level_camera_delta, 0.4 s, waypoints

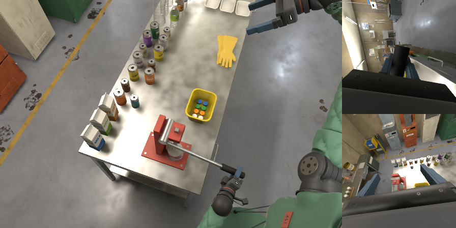R 254 539 605, -82 55 13, 22 10 97, 110. L 340 1198 309, 49 30 82, -34 93 -13, 32. Camera 1410, 1 89 46, 100 -2 0

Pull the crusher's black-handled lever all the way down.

R499501501500500500500 L492515506499498503494
